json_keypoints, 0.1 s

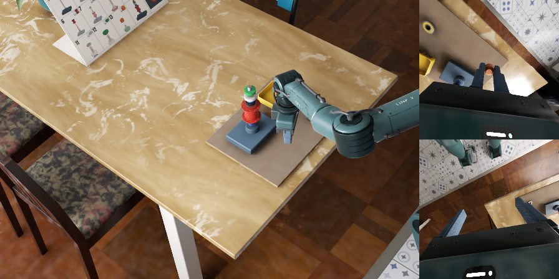R 286 40 364, 0 0 -100, 0 100 0, 110. L 410 471 142, -2 1 -100, -61 79 1, 19. Camera -449 1240 1573, 54 -32 -78, -60 -79 -9
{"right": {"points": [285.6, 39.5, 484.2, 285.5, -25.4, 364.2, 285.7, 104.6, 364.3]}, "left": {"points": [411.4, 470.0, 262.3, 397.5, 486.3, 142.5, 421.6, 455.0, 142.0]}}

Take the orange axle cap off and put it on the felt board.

{"right": {"points": [285.7, 39.6, 484.2, 285.6, -25.4, 364.2, 285.7, 104.6, 364.2]}, "left": {"points": [407.4, 469.5, 211.6, 399.8, 478.2, 91.7, 412.2, 462.2, 91.5]}}
